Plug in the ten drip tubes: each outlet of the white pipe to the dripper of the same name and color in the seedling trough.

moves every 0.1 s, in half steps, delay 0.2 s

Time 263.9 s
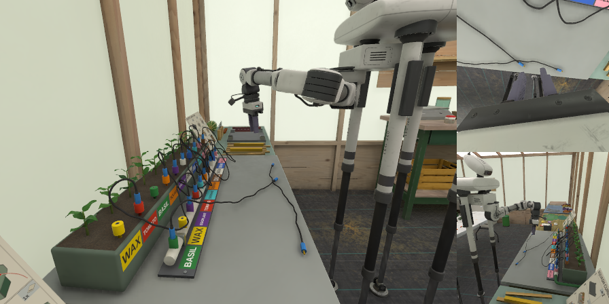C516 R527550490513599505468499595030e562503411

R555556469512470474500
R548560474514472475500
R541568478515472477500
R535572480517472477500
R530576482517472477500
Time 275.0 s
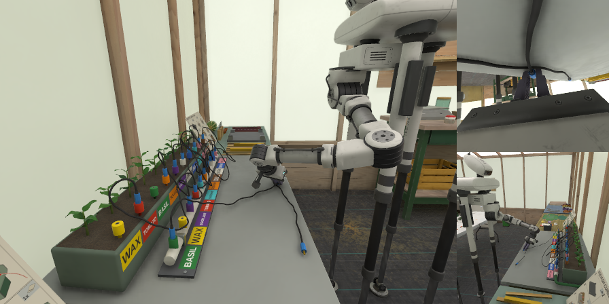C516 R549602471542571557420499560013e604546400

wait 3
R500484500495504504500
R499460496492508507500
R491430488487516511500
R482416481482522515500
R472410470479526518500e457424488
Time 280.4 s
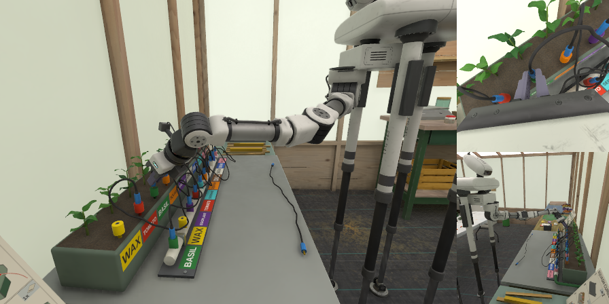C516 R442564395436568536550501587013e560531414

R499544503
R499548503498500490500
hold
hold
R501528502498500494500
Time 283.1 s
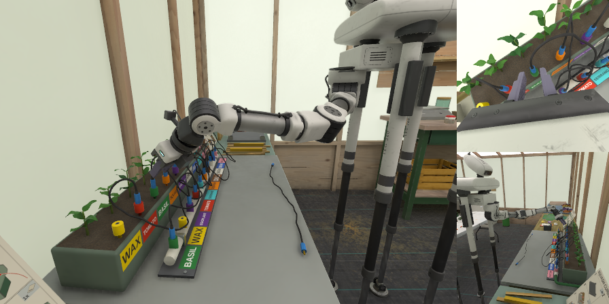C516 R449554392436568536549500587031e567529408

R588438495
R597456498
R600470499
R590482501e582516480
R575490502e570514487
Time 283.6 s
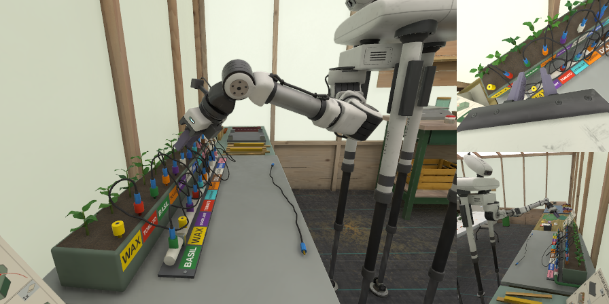C516 R469536391436568536549501587031e586526398

R552498502e548510493
R530500500
R513502500
hold
hold
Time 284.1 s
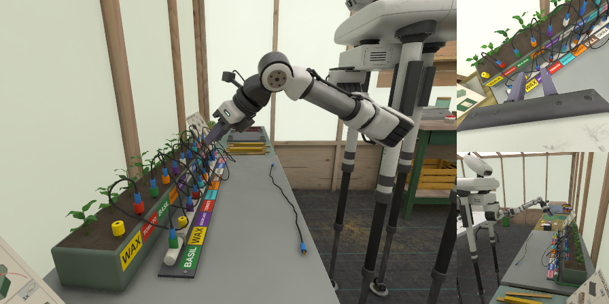C516 R486534391436568536550500587031e602530395

hold
B500502500
B499506500
B498513500
B497520500
R501500497 B497527500
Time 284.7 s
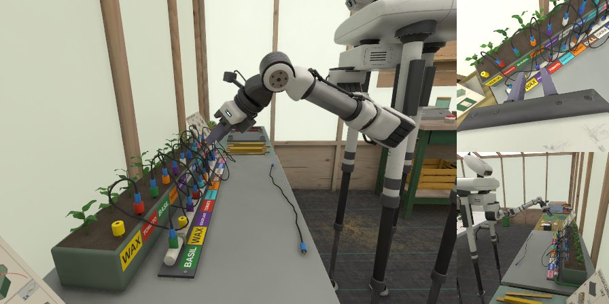C516 R487534390437568536550500587031e602530393

B496532499
B495536499
B494540499
B494542500
B494543500
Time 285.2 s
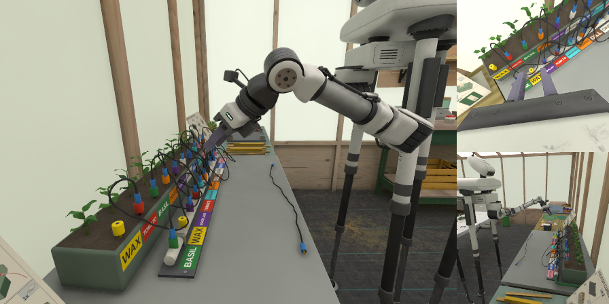C516 R487534377437568537550500587031e603530380

B494542500
B495541499
B495538499
B496534499
B496529500
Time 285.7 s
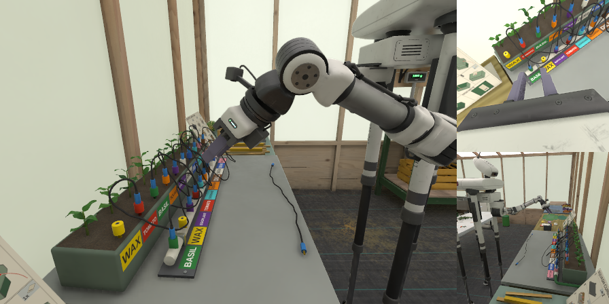C516 R488534355437568537550500587031e604530359

B497524500
B497517500
B498510500
hold
hold
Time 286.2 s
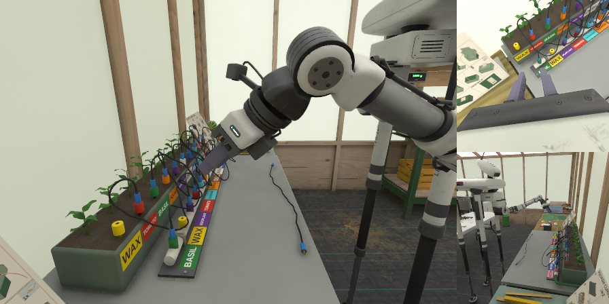C516 R489534340437568537550500586031e604530344

hold
hold
hold
R511508507496504495500
R524516512494510489500
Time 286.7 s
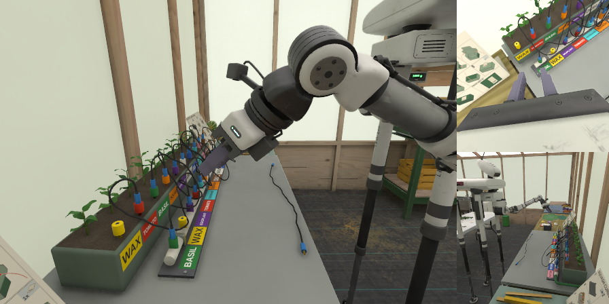C516 R489534340437568537550500586031e604530344

R534524517489516483500
R541530519485520478500
R544534522482522475500
R545532524480524475500
R545534524478524476500e505474496
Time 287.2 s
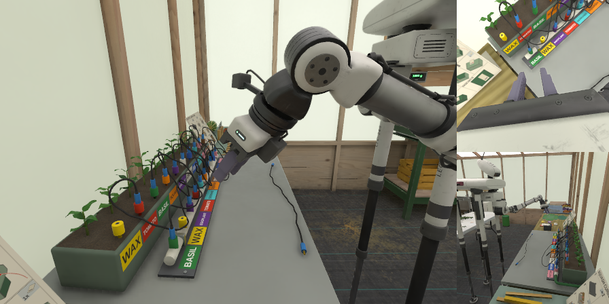C516 R496539344451579537560500580031e605528343

R545534524479524478500e505476496
R547534523477524479500e509478497
R547534523477524479500
R544532522475524479500
R543534523476524481500
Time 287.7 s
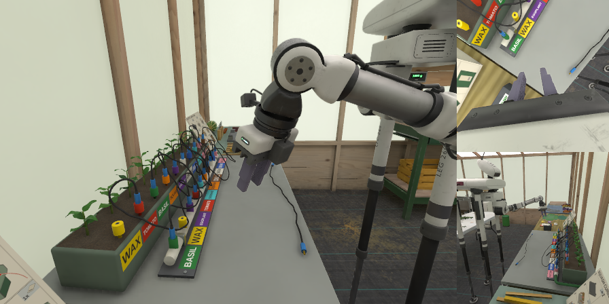C516 R509549351477594526577501564031e607522342

R543534523474524482500
R544536522472524483500
R543536523473524485500
R543536523474524486500e512482498
R540536521472524487500e509468497
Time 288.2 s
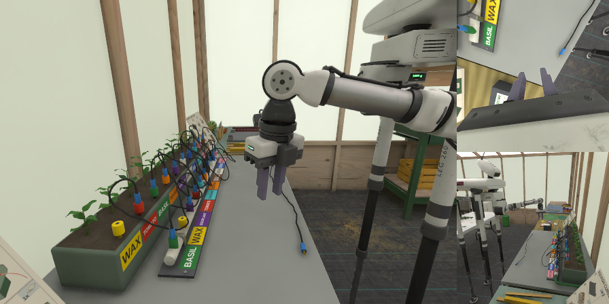C516 R519557356495600508588500548031e608519342

R541538519471524490500e508452499
R539540519471524490500e506456500
R539540519471522492500
R538544522471522492500
R535542519470524494500
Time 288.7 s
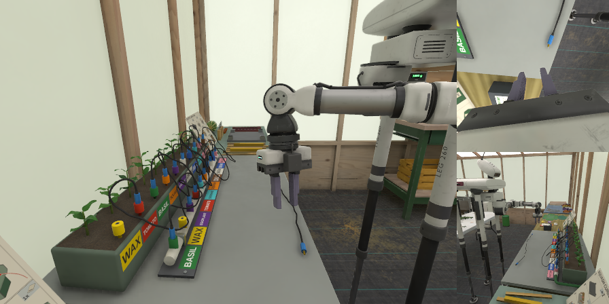C516 R531569362505598480596501526031e611510341

R532544518470524494500
R530546519471524496500
R528548517470524499500
R526552514470524499516
R521554511468524501500
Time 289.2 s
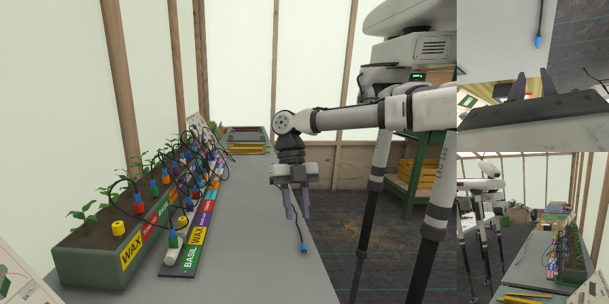C516 R538580366503590456600500508031e608509342

R517554511471522502500
R512548508474520503500
R507540506479516501500
R503528503485512501500
R500518500492506501500
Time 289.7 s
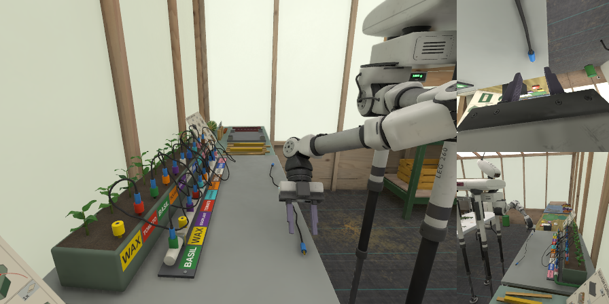C516 R543593369492575434599501488047e600512343

R500508500496504501500
hold
R500500500500500500500
hold
hold
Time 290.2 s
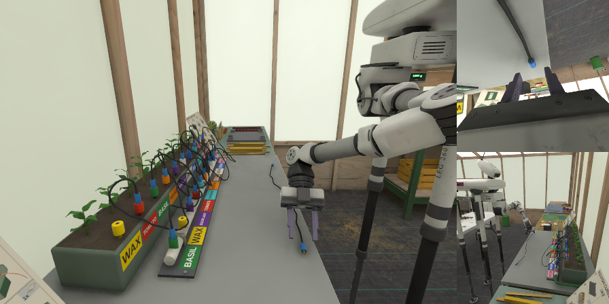C516 R543596369488571431599500483047e596514344

hold
R501506497500500500479
R505514496
R503522497
R502526499
R500524500
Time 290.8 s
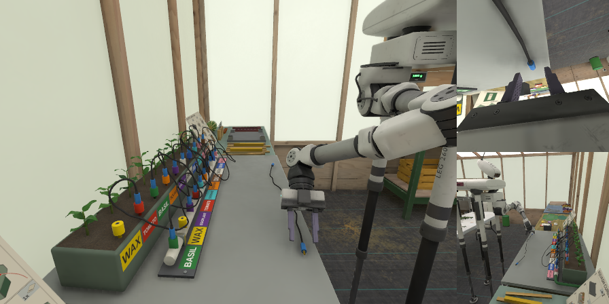C516 R543598368488571431599500484047e596515344

R501518502
R500510500
hold
hold
R500504500500498500475
hold
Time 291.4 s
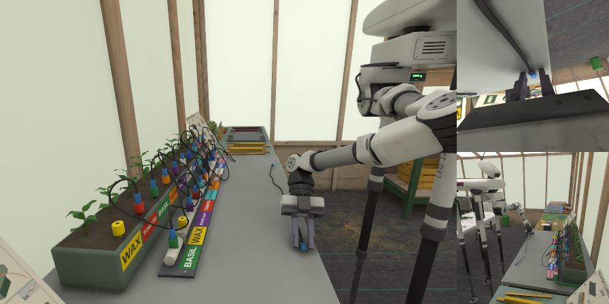C516 R543602368488571430599500483025e595518344

R500504500502500499500
hold
hold
hold
hold
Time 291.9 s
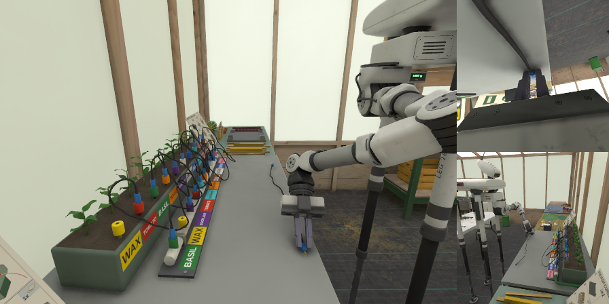C516 R544602368489571430599500484013e595518344

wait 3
R496484500506498500500
R492464501512494498500
R487446500520486497500
R482438503526480497500
R470436505531478497500
R462442508532478499500
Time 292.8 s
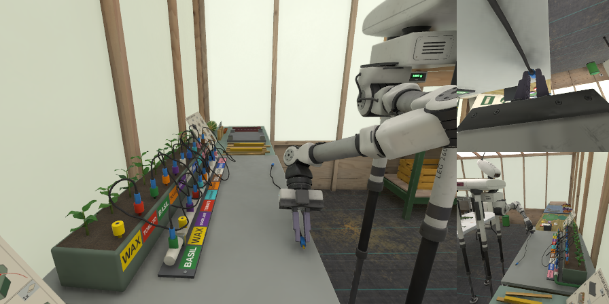C516 R542596369493576436599500489013e598515343

R455448510532478501500
R448452511532476501500
R443458513533476503500
R438462512534478505500
R437468513532478505500
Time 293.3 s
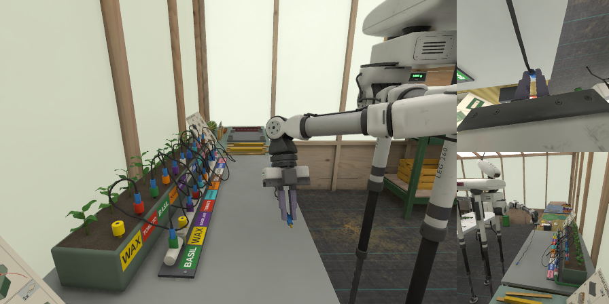C516 R532581371504591460600500509013e601513343

R435472514533478507500e476514505
R433476516531478510500
R433478514531478510500
R430482513531476510500
R428486514530476512500
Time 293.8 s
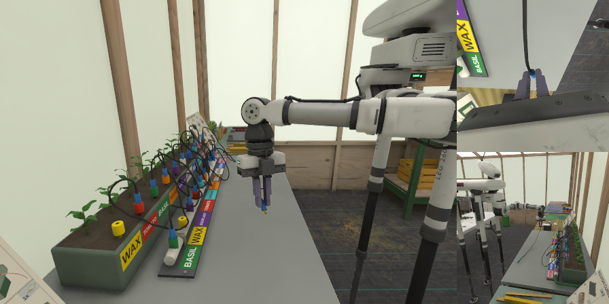C516 R514572375503600492595500530013e594518344

R428490514529478515500
R429492516530478517500e476526511
R428496514530478517500
R427498516528478517500
R428504514529476519500
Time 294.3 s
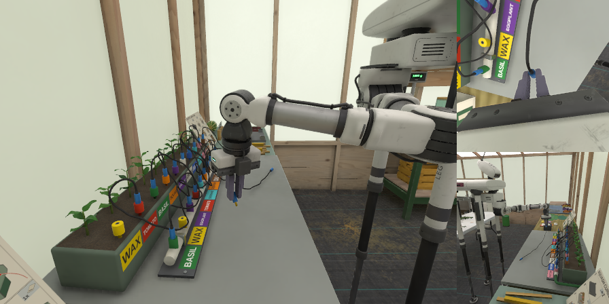C516 R498569378492598516588500547013e588525347

R426504515527476520500
R428508514527478522500e488540513
R428514514525478523500
R430520511524476523500
R434526512524478523500
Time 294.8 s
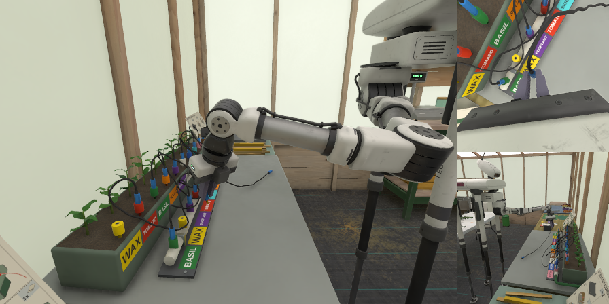C516 R477569381469587537576499565013e583536351

R448532509519480523500
R462534508516484520500
R478526504509488514500
R490516502507494508500e510518505
R498508501
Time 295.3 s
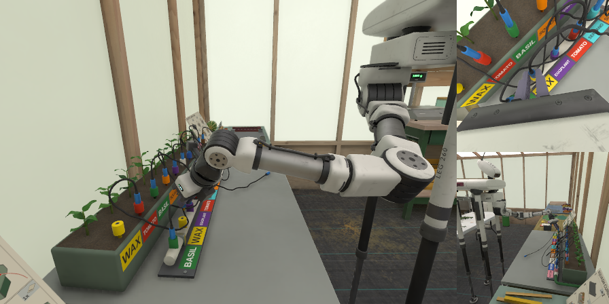C516 R463577383447572544564500577013e583550356

hold
hold
R500500500
hold
hold
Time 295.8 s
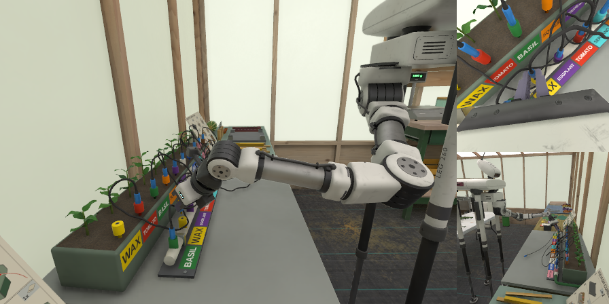C516 R462578383444570545562500578013e584551356

R502508499501500502500
R503516497501500504500
R503518497
R501516497
R500514500
R501512502
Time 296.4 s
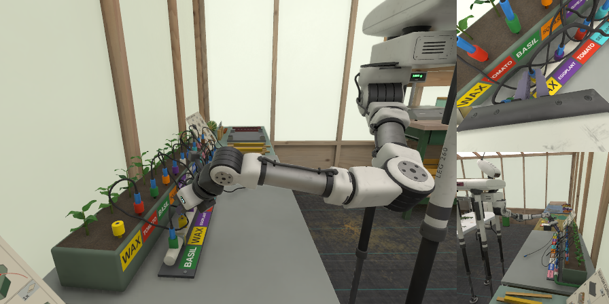C516 R463581383443569545562500578013e585553356

R501514502
R501518502
R500524500499500496500
R500528500
R500532500495500493500
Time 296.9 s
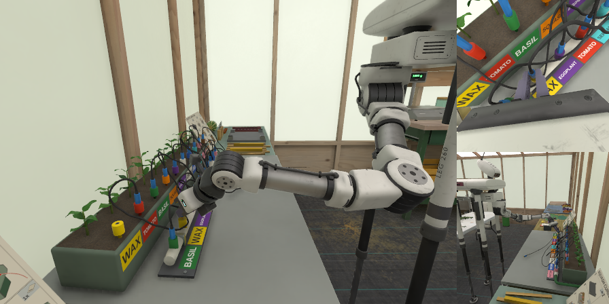C516 R463583383442568545562501578013e586554357

R500536500
R501540502495500491500
R500542500
R500542500
hold
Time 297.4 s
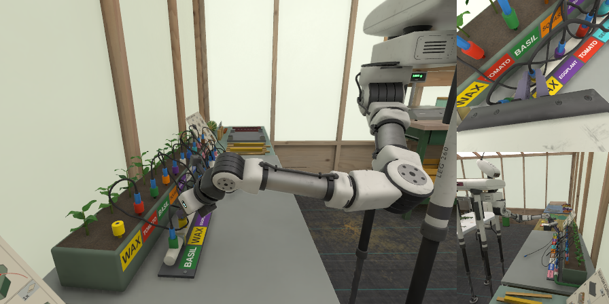C516 R463584383442568545562501578013e585555357

hold
hold
R500524500497500493500
R500514500499500496500
R500504500501500497500e500494496
R500498500502500499500
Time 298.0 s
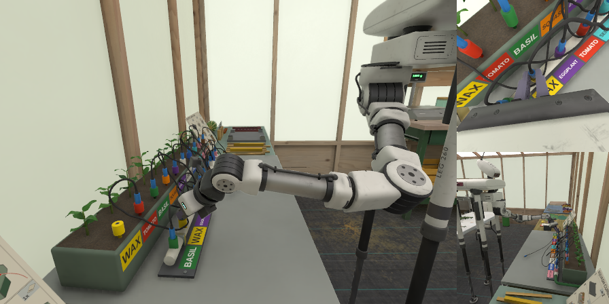C516 R463584383443569545562501578013e586555357

R500496500
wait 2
R500498500500500500514
hold
R500500500
hold
